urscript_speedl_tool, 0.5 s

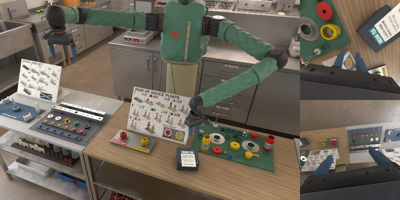R -438 458 1094, 0 100 0, -97 0 24, 110. L 258 908 1023, 0 100 -1, -86 -1 -50, 32. Base. Camera 1044, 0 55 84, 100 0 0

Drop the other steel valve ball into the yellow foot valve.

speedl(in_tool([0.000, 0.000, 0.000, 0.00, 0.00, 0.00]), a=5) # right
rq_move(0) # right
speedl(in_tool([0.160, -0.168, -0.025, 0.01, 0.00, -0.41]), a=5) # left
rq_move(180) # left
set_base([0.000, 0.000, 0.000])
